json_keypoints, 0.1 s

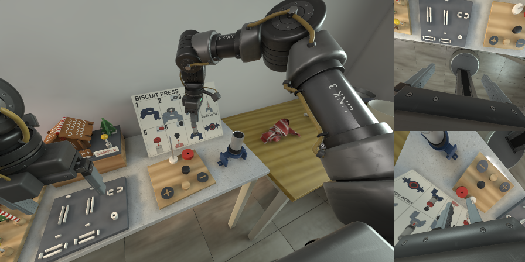R 606 -176 1074, -1 -1 -100, -86 52 0, 32. L 343 174 1154, 0 0 -100, 0 -100 0, 110. Base. Camera 131 -27 1440, 73 -24 -64, -31 -95 0
{"right": {"points": [606.7, -175.2, 1193.9, 628.3, -189.6, 1073.9, 583.7, -162.6, 1073.9]}, "left": {"points": [342.9, 173.6, 1273.5, 343.1, 108.6, 1153.5, 342.9, 238.6, 1153.5]}, "base": [0.0, 0.0, 0.000]}

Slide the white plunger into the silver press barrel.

{"right": {"points": [612.3, -123.3, 1187.7, 636.5, -132.5, 1067.7, 587.7, -114.1, 1067.8]}, "left": {"points": [342.8, 173.9, 1273.4, 343.0, 108.8, 1153.5, 342.8, 238.8, 1153.4]}, "base": [-0.1, 0.0, 0.000]}
